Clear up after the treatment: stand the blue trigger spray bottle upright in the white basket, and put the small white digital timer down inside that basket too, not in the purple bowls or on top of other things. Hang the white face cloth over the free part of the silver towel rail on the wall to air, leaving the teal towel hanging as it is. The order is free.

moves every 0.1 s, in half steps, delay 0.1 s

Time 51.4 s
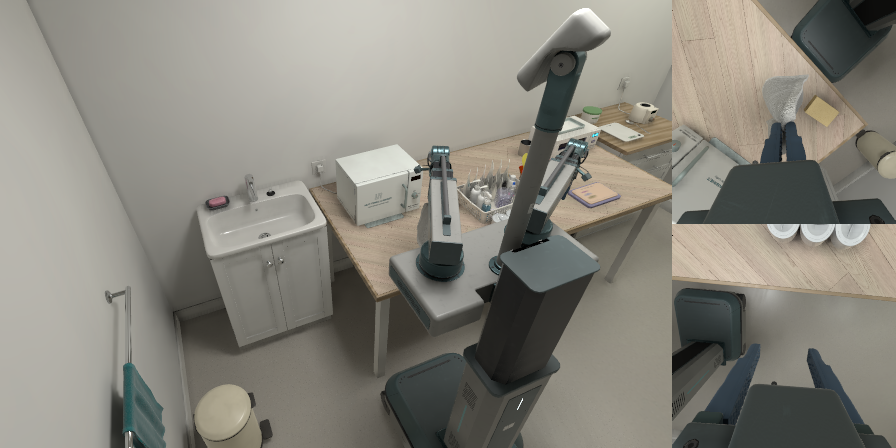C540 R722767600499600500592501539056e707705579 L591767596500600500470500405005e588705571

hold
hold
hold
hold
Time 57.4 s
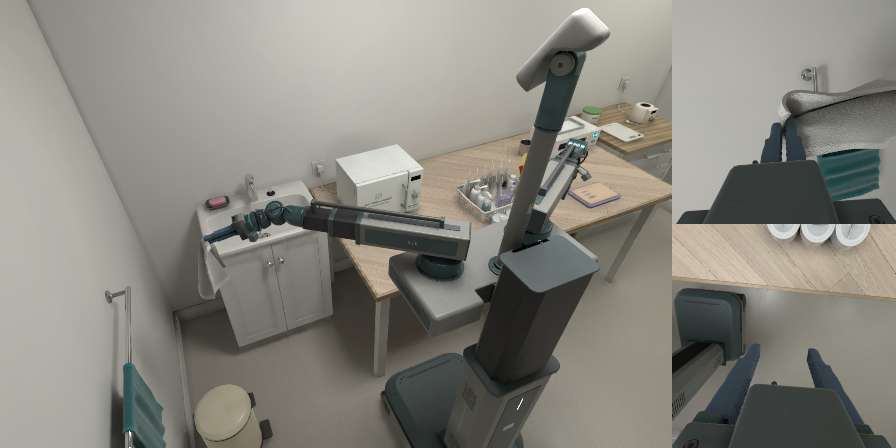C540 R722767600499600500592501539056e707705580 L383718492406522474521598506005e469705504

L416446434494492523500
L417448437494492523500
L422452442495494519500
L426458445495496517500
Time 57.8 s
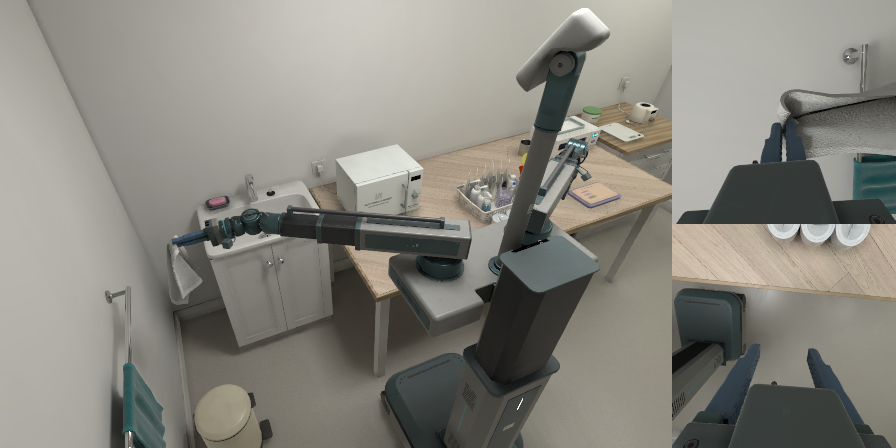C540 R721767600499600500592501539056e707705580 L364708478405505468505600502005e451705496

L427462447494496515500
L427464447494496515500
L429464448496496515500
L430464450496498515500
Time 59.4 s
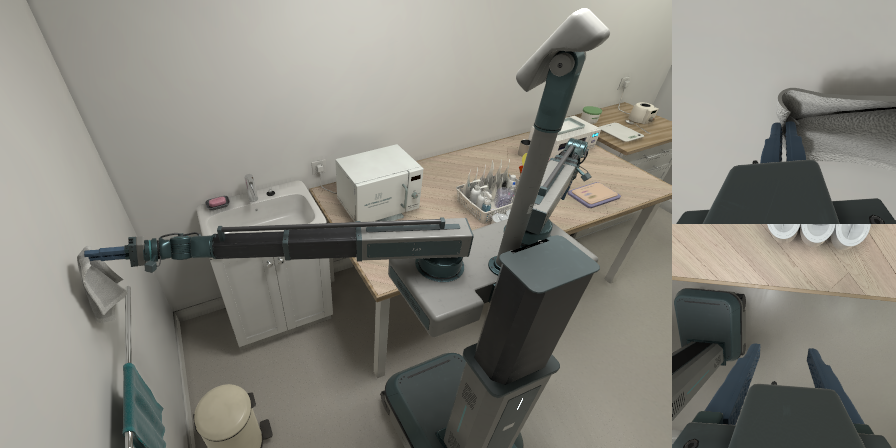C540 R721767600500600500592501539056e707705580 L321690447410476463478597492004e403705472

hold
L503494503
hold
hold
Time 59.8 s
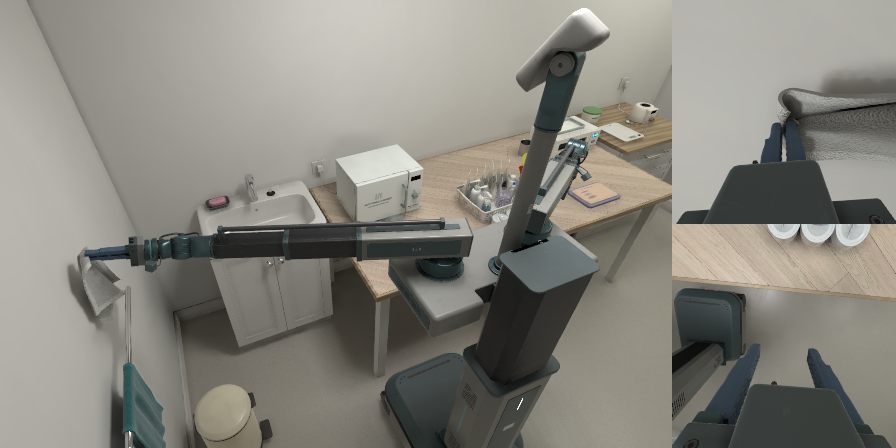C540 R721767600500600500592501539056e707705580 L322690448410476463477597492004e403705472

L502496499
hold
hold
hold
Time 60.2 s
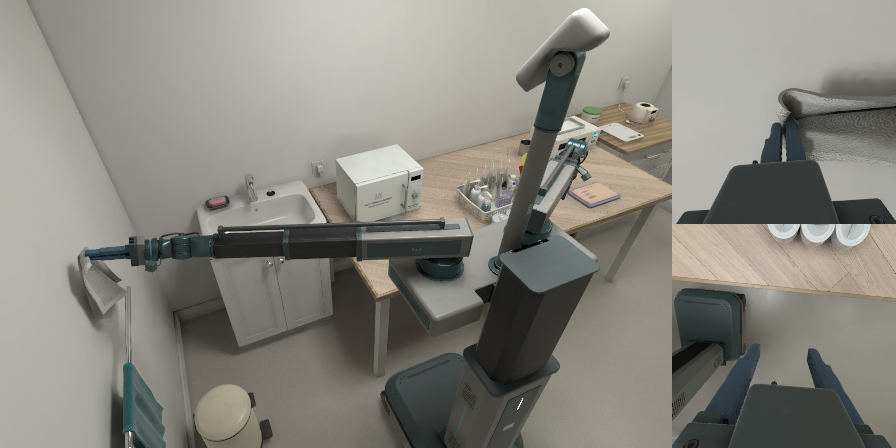C540 R721767600500600500592501539056e707705580 L322690448410476463477597492004e403705472

hold
hold
hold
hold
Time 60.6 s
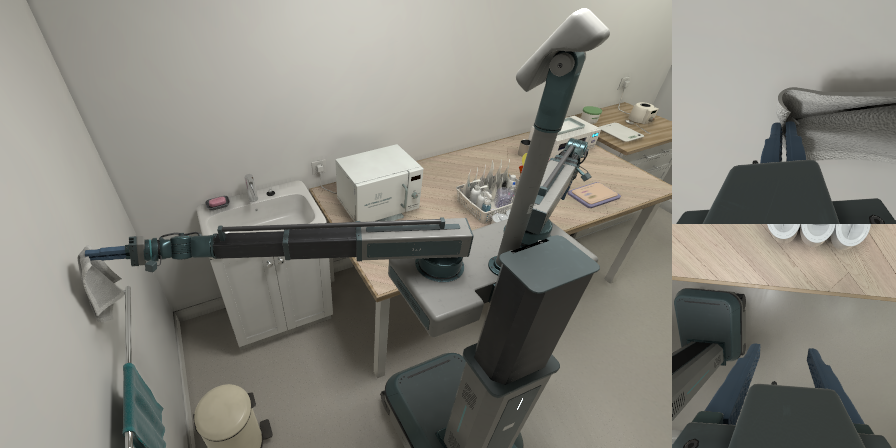C540 R721767600500600500592501539056e707705580 L322690448410476463478597492004e403705472

hold
hold
hold
hold
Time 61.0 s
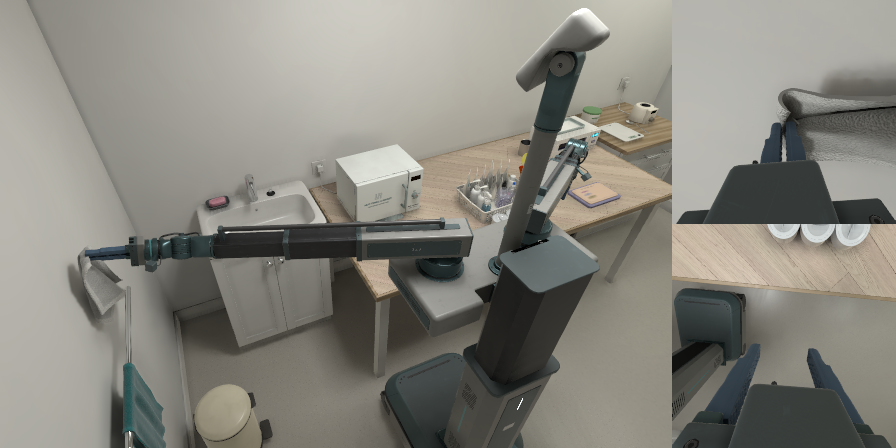C540 R721767600500600500592501539056e707705580 L322690448410476463478597492004e403705472

hold
hold
hold
hold
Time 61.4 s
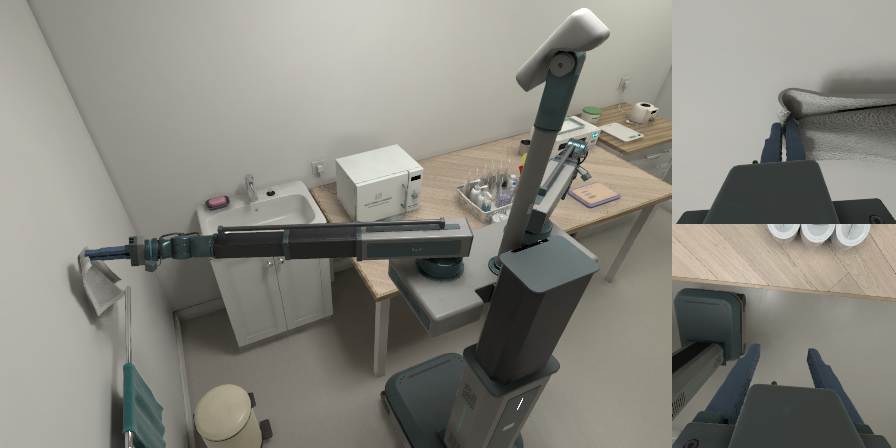C540 R721767600500600500592501539056e707705580 L322690448410476463478597492004e403705472

hold
hold
hold
hold
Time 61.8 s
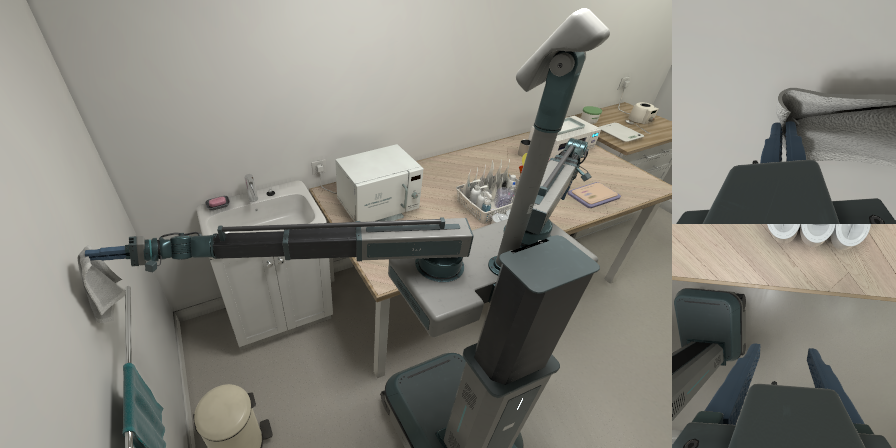C540 R721767600500600500592501539056e707705580 L322690448410476463478597492004e403705472

hold
hold
hold
L487496494
L474496489
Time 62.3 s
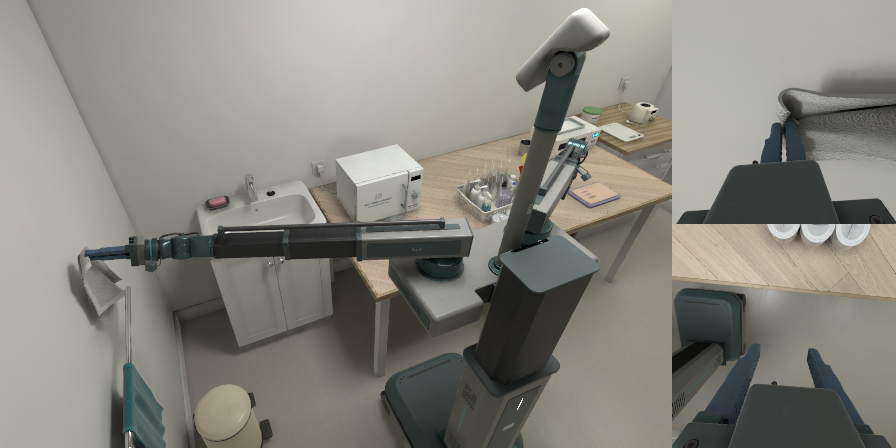C540 R721767600500600500592501539056e707705580 L322690448410476463478597492004e403705472

L471496486
L474496489498500501500
L485494494
hold
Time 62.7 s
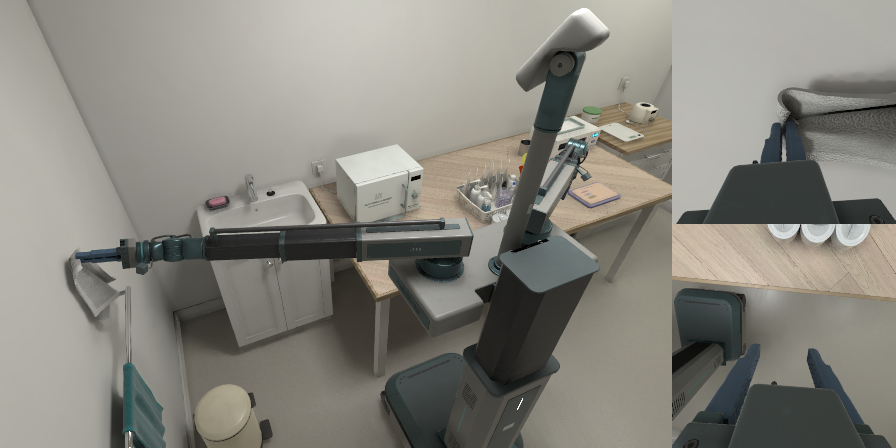C540 R721767600500600500592501539056e707705580 L315690445410476464478597491004e397705470

L504496499
hold
hold
hold
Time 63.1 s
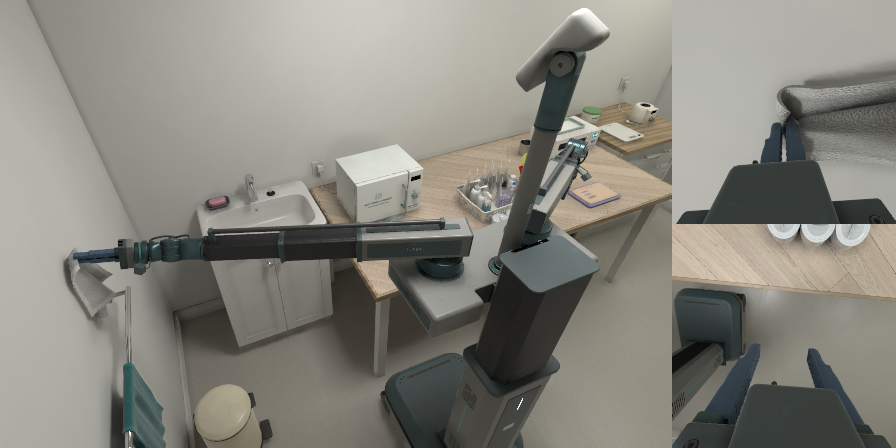C540 R721767600500600500592501539056e707705580 L315690445410476464478597491004e396705470

hold
hold
hold
hold
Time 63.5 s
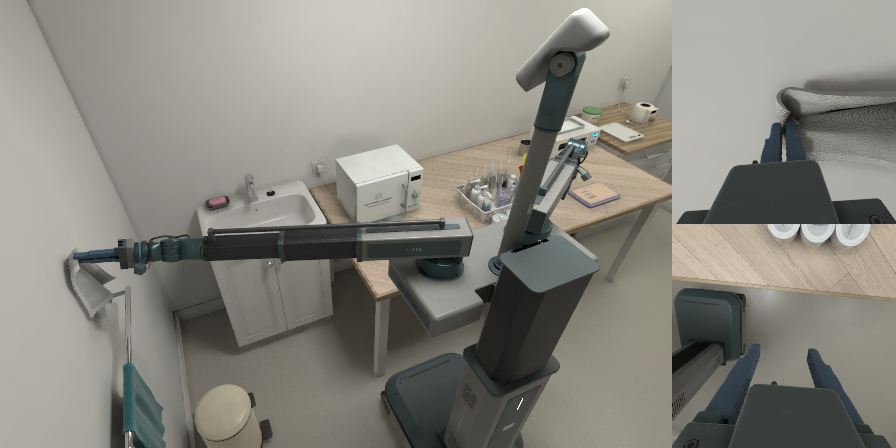C540 R721767600500600500592501539056e707705580 L315690445410476464478597491004e396705470

hold
hold
hold
hold
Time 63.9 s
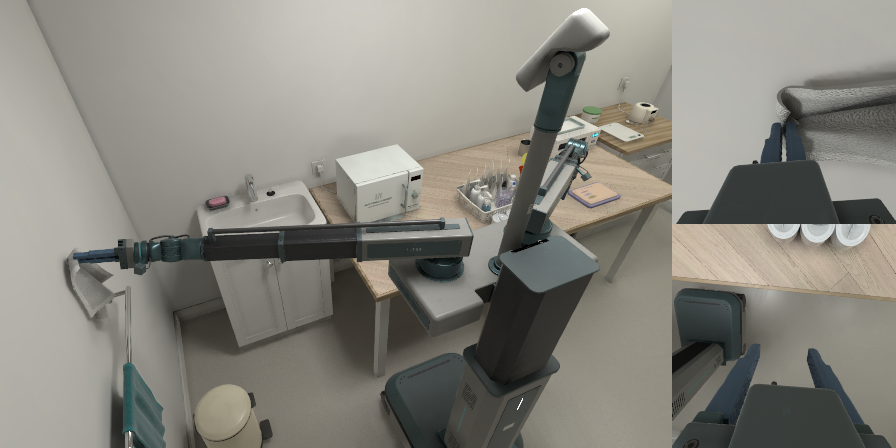C540 R721767600500600500592501539056e707705580 L315690445410476464478597491004e396705470

hold
hold
hold
hold
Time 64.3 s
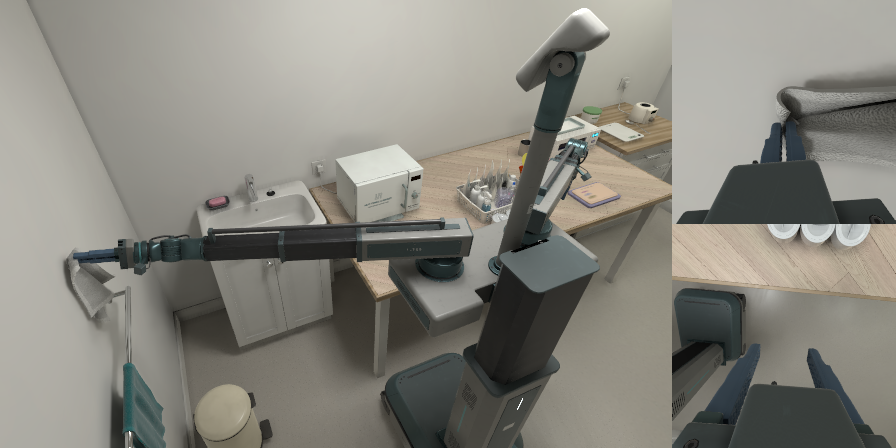C540 R721767600500600500592501539056e707705580 L315690445410476464478597491004e396705470

hold
R502502499 L502500499
R502512499e500514500 L502510499e499514502
R502526501e500526500 L502524501e498526501
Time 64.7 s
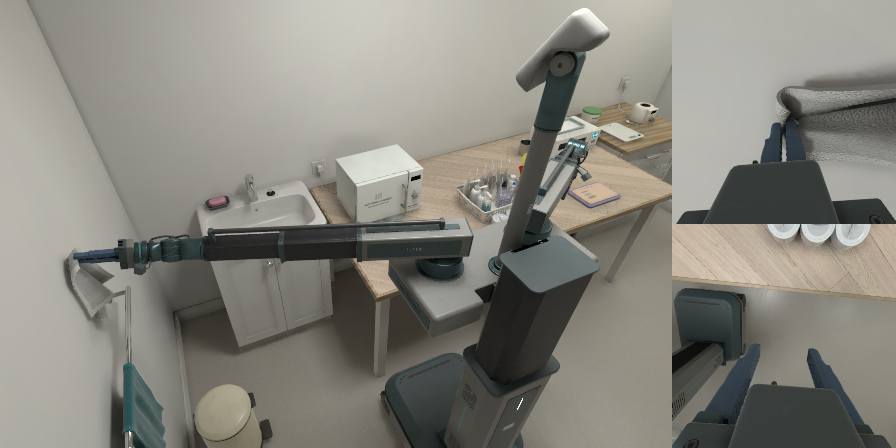C540 R721768600500600500592501539056e707705579 L315690445410476464478597491004e396705470

R502538501e500538500 L502536501e499538502
R502548501e500544500 L502546501e499544502
R501556498e498544499 L502552499e499544502
R501556498e498544499 L502550499e499544502
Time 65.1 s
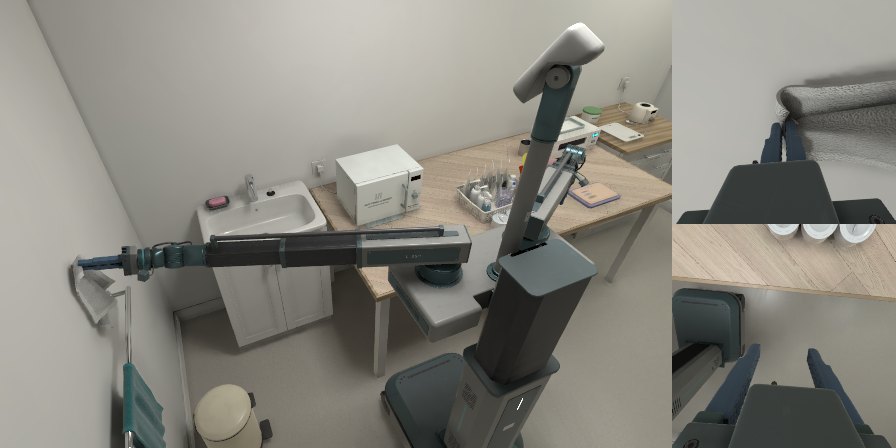C540 R722775600500600500592501539056e707713580 L315698445410476463478597491004e396713470

R502556501e500544500 L502548501e499544502
R502554501e500544500 L500546500499500504500e499544502
R502556501e500544500 L502546501e499544502
R502558501e500544500 L502546499e499544502
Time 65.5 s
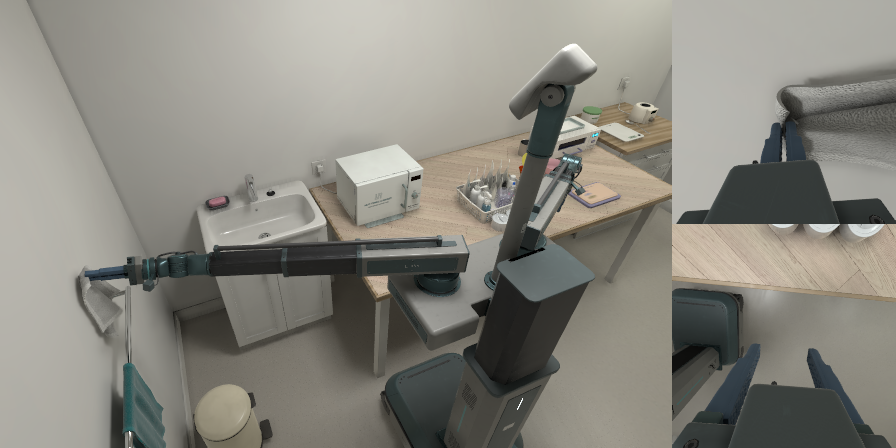C540 R721785600500600500592500539056e707723579 L315709445410478463479597491004e397723470

R502554501e500544500 L502544499e500544500
R501556498e500544500 L502544499e499544502
R501556498e500542500 L502544501e499542502
R502554501e500544500 L502542501e499544502
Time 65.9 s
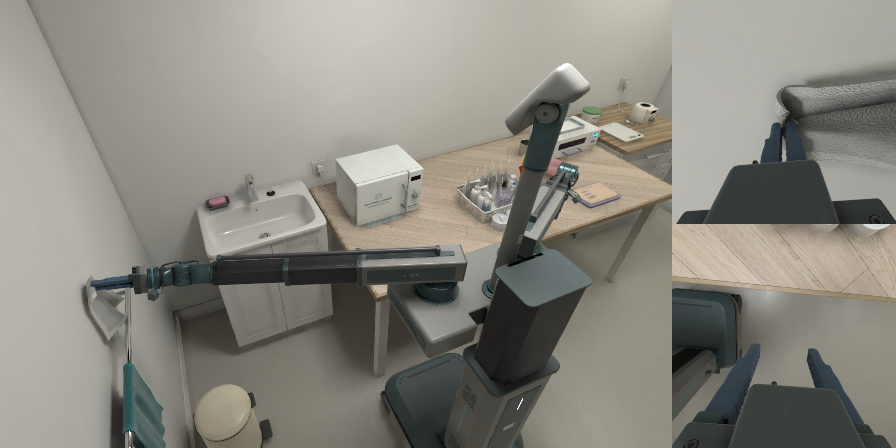C540 R721795600500600500592500539056e707733579 L315719445410478463479597492004e397733470

R502552501e500542500 L502540501e498542501
R502546501e500542500 L502534499e498542499
R502532499e500534500 L501524498e498534499
R502514499e500516500 L501510498e498516501
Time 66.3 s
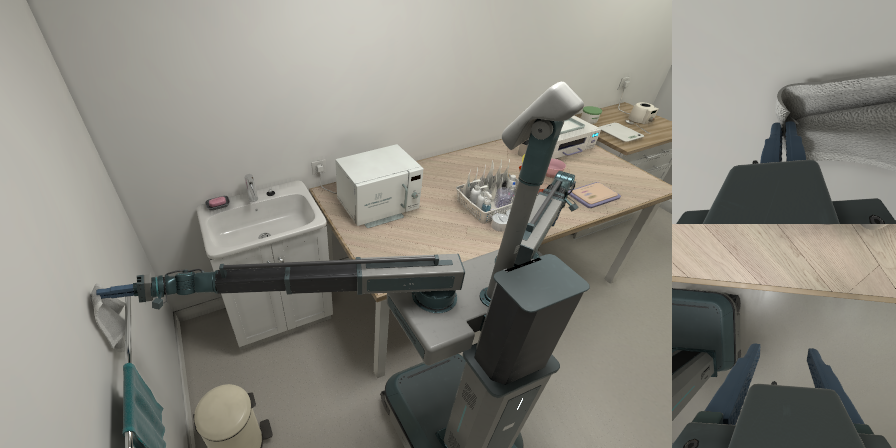C540 R721805600500600500592500539056e707743580 L315728445410477463478597491004e397743470

R500502500
R500498500
hold
hold
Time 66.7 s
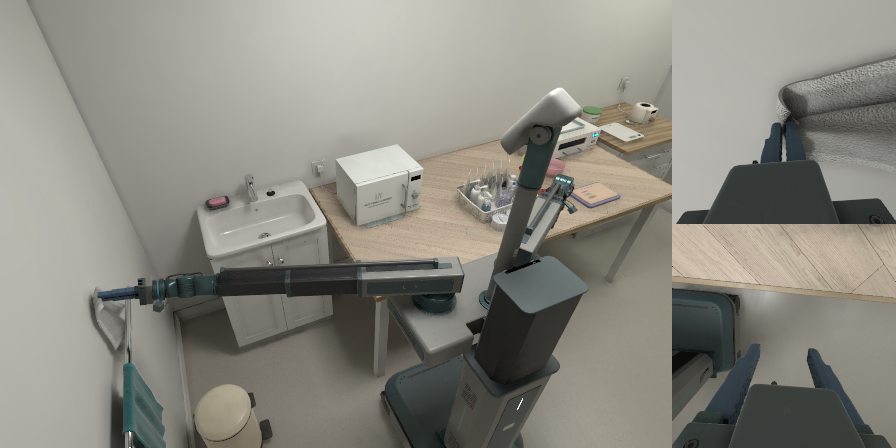C540 R721807600500600500592501539056e707745580 L315730445410476463478597491004e396745470

hold
hold
hold
hold
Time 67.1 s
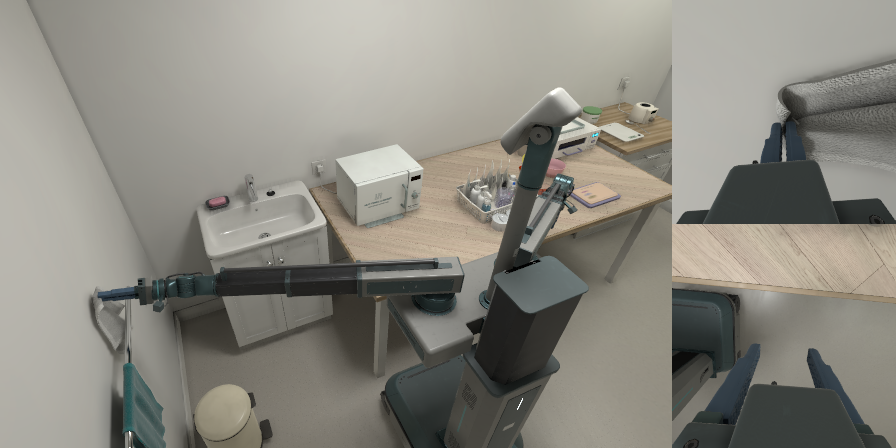C540 R721807600500600500592501539056e707745579 L315730445410476463478597491004e396745470

hold
L508512502502500494500
L513530506506500485500
L526544511510500480500
L539552517510500478500
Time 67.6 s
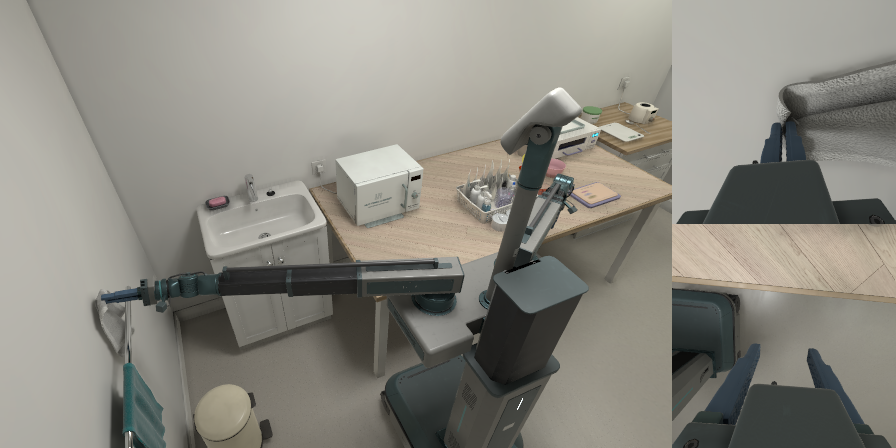C540 R721807600500600500592501539056e707745579 L317735446409484463485599494004e398745471

L553546520508500479500
L558540522507500481500
L558542522507500481500
L556546521508500479500
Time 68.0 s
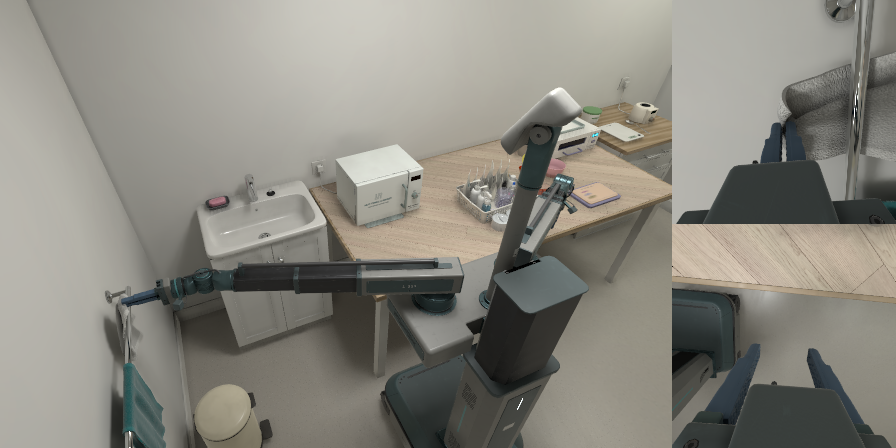C540 R721807600500600500592501539056e707745579 L328745450407499462499600500004e409745475

L551552520511500476500
L545560518511498474500
L534568513512498470500
L523572508513500466500
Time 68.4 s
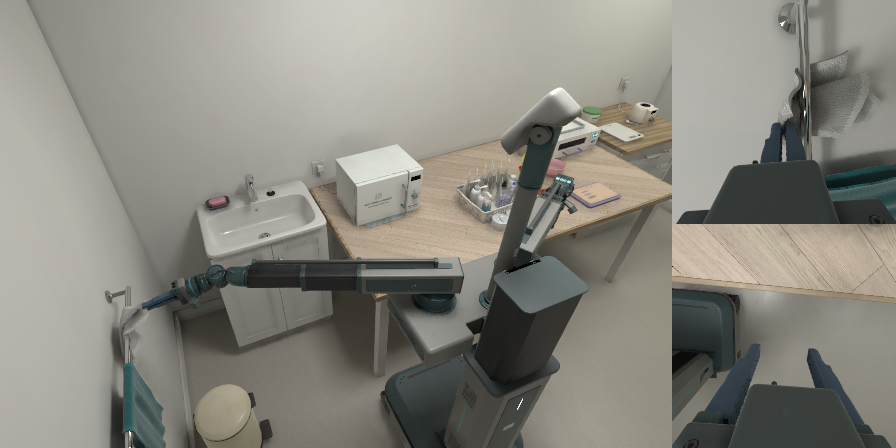C540 R721807600500600500592501539056e707745579 L338757455409518462517598507004e420745479

L512572503513502466500
L502572501513500466500
L495568497513500466500
L491566495513500466500
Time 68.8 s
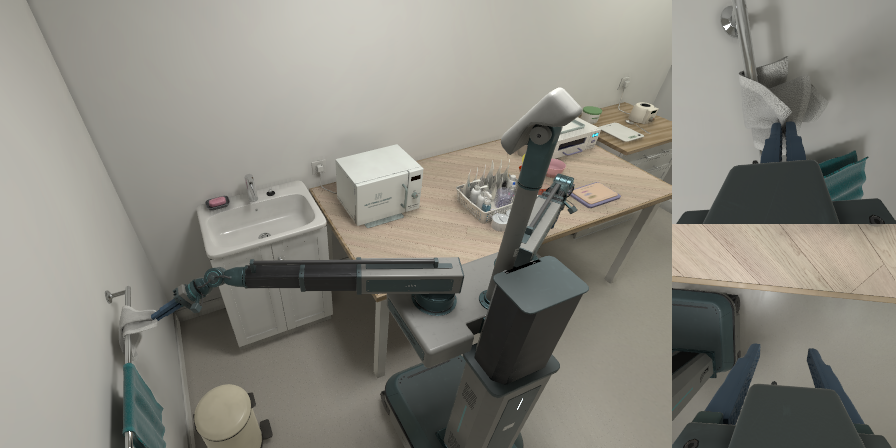C540 R721807600500600500592501539056e707745579 L340772455417543465540590516004e418745478

L487558494513500468500
L486550496512500472500
L487544494511500474500
L489540493510500478500
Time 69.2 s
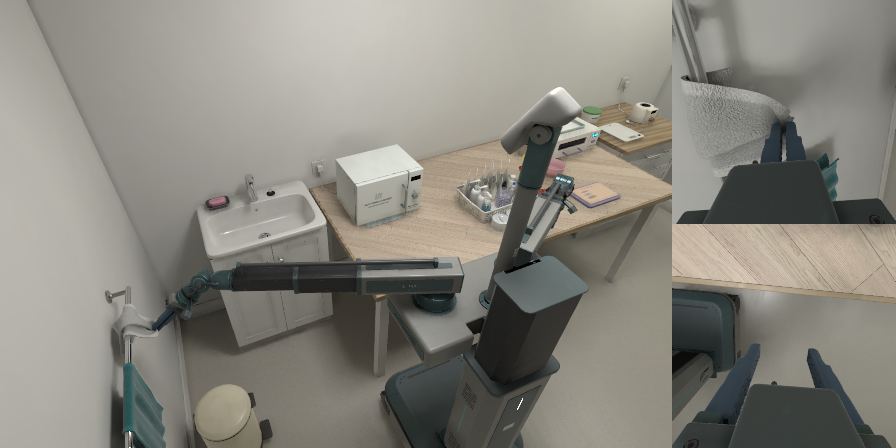C540 R721807600500600500592501539056e707745579 L337784454428563470558578524004e408745475

L491530494509500482500
L495518497506500487500
L498508499
hold
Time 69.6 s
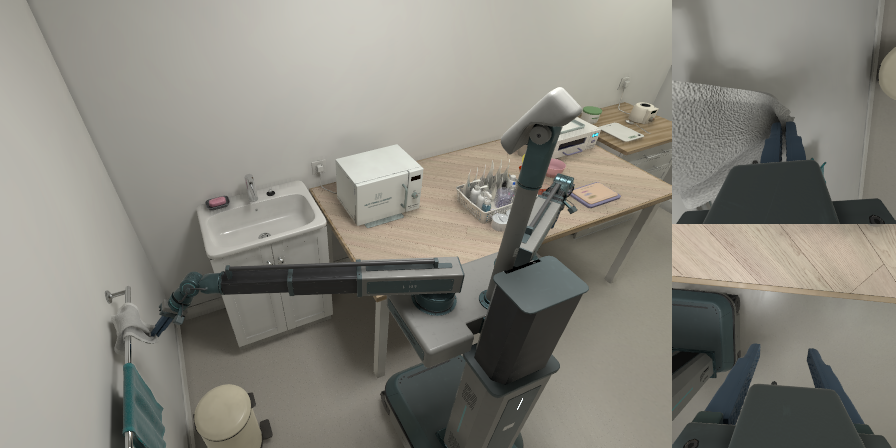C540 R721807600500600500592501539056e707745579 L335790453436572474567569527004e400745472

hold
hold
hold
L501498498
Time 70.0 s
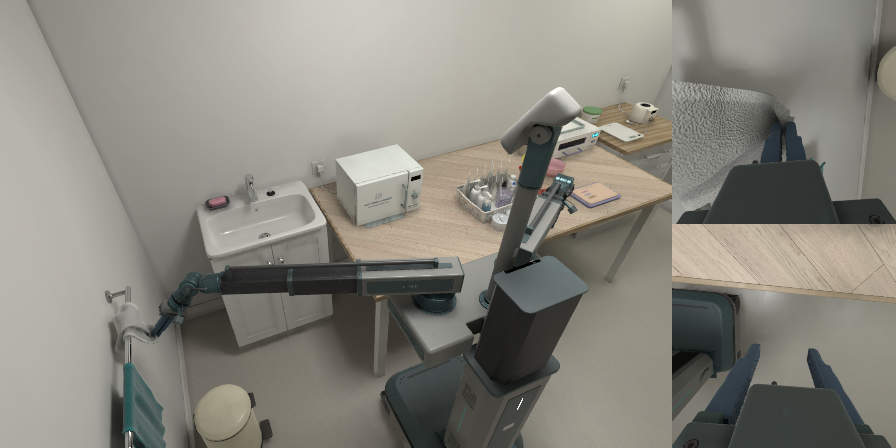C540 R721807600500600500592501539056e707745579 L335790453436573474567569528004e400745472

hold
hold
hold
L500498500500500500540
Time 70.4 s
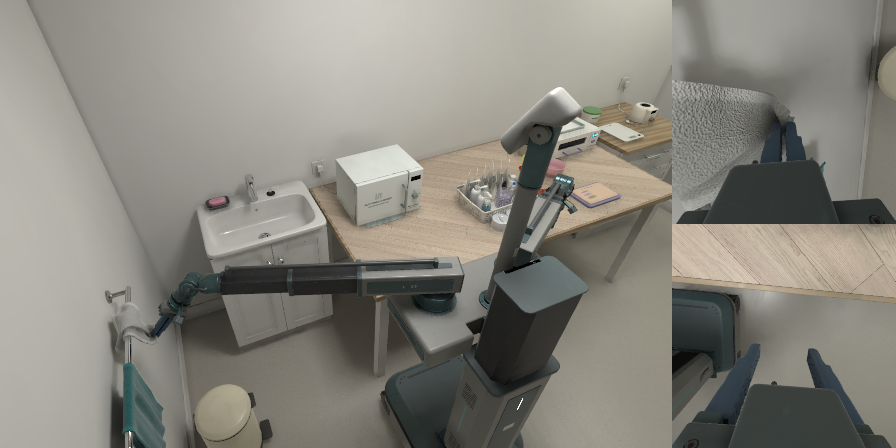C540 R721807600500600500592501539056e707745579 L335790453436573474567569527004e400745471

L500498500500500500540
L500500500500500500540
L502500499500500500540
L502500499500500500540
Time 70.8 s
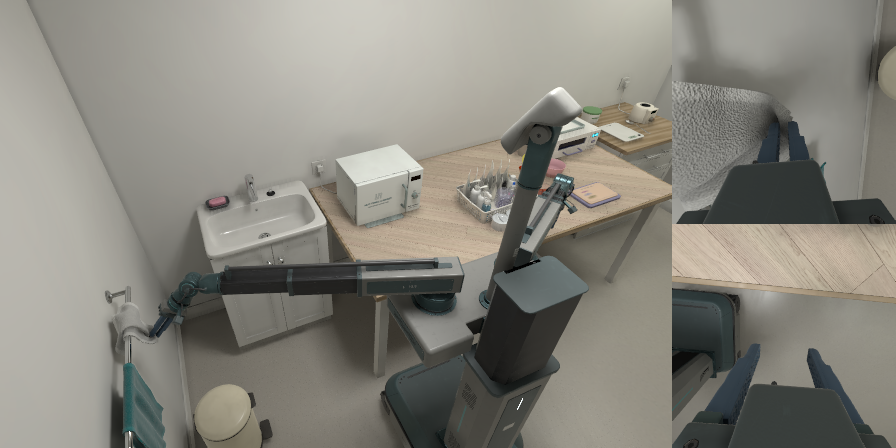C540 R721807600500600500592501539056e707745579 L334790453436573474567569527016e399745471

L500498500500500500527
L500498500
hold
hold
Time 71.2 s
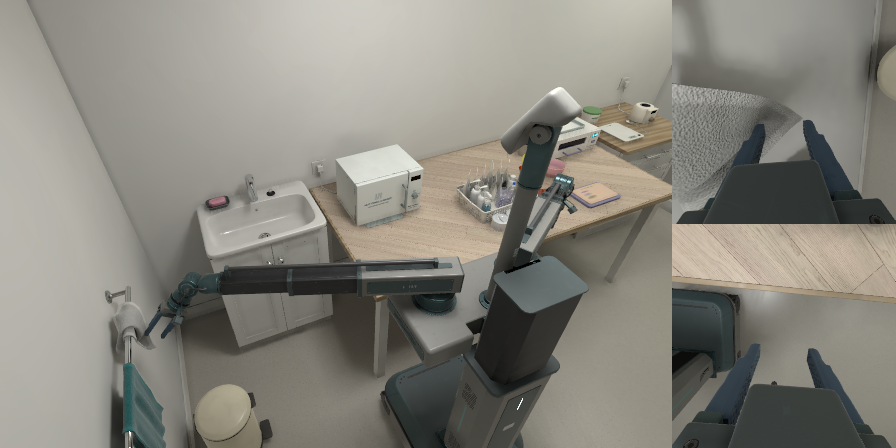C540 R721807600500600500592501539056e707745579 L334791453437573474568568528051e399745471

hold
L510494503499500502500
L521488508498500506500
L536482514497500510500
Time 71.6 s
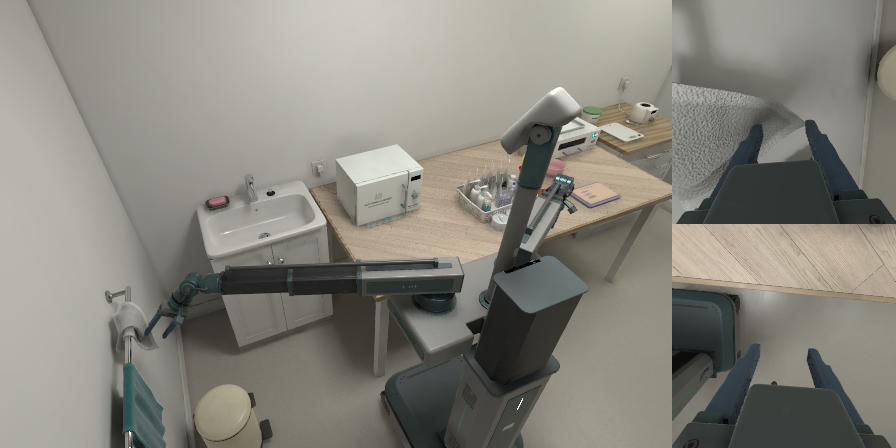C540 R721807600500600500592500539056e707745579 L336790454436572474567569527051e400745472

L551476520494500513500
L564476525494500513500
L575482530497500510500
L582488532498500506500
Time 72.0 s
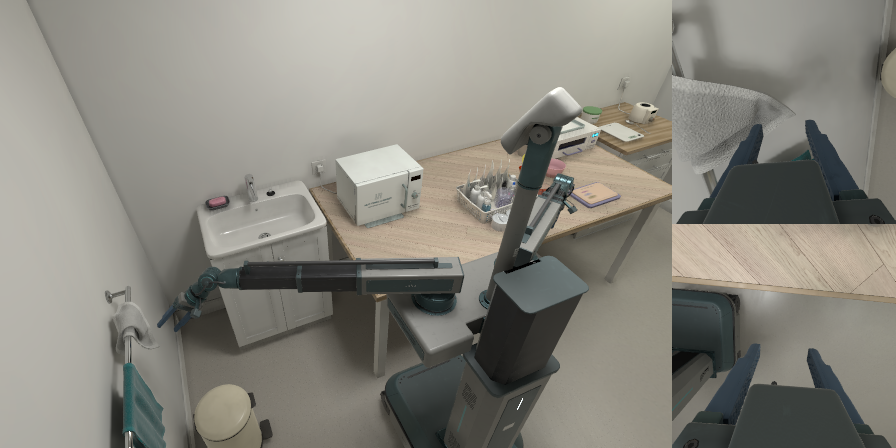C540 R721807600500600500592501539056e707745579 L347786459430566471561575525051e414745476

L588490534499500504500
L579492529499500504500
L558492522
L534496513
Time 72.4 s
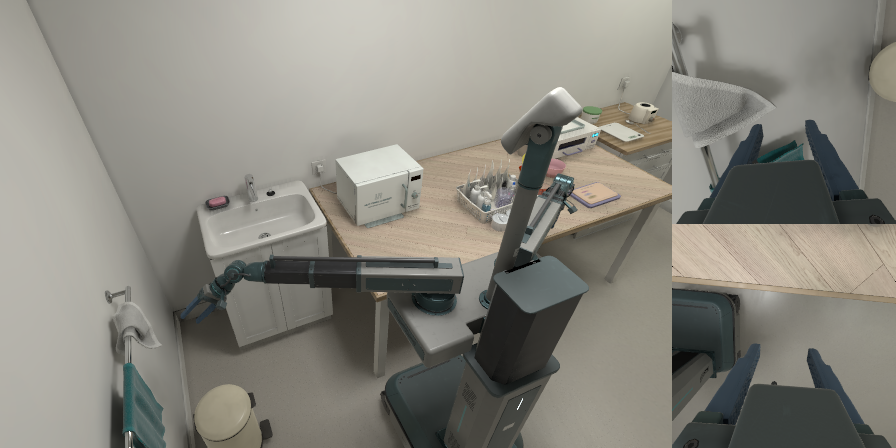C540 R722807600500600500592501539056e707745579 L365784466428563471558578524051e433745483

L513498506500500500500
hold
hold
hold
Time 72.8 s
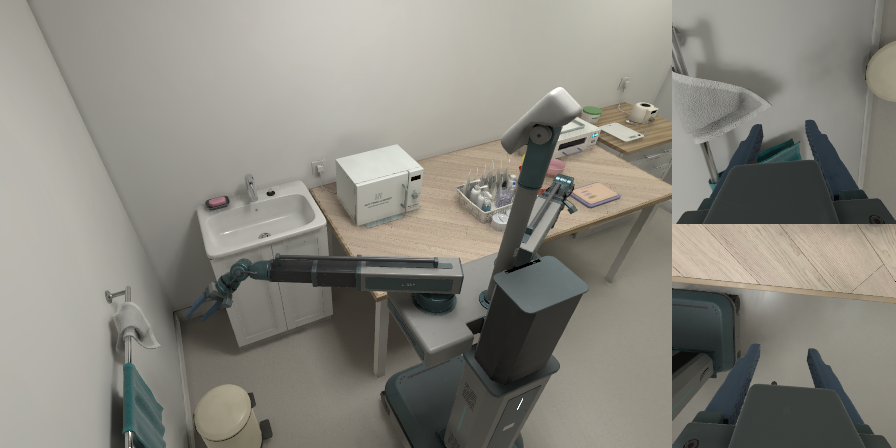C540 R721807600500600500592501539056e707745579 L367784467428563471558578524051e438745484

hold
hold
hold
hold
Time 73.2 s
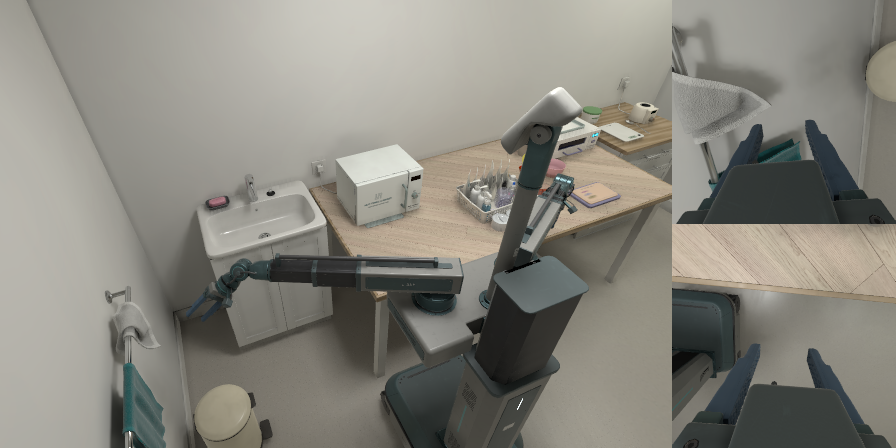C540 R721807600500600500592501539056e707745579 L367784467428563471558578524051e438745484

hold
hold
hold
hold
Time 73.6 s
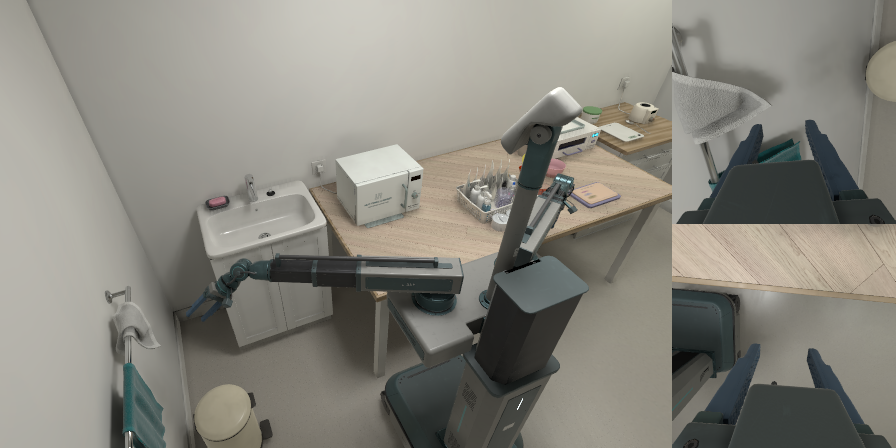C540 R721807600500600500592501539056e707745579 L367784467428563471558578524051e438745484

hold
hold
hold
hold
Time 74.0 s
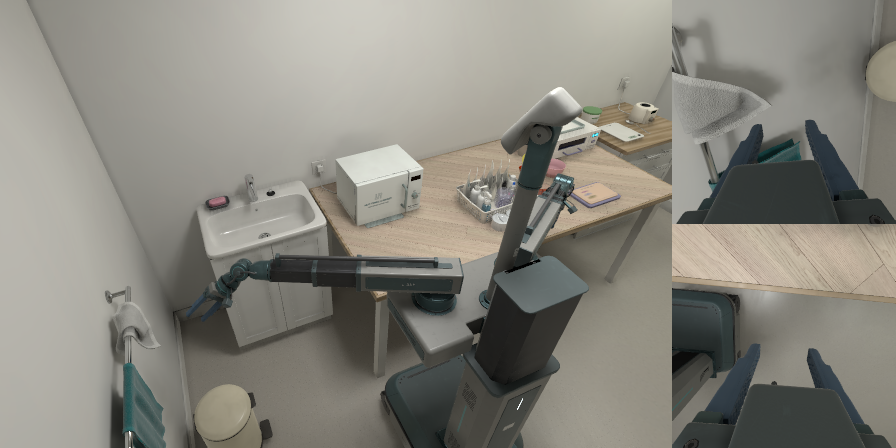C540 R721807600500600500592501539056e707745579 L367784467428563471558578524051e438745484

done
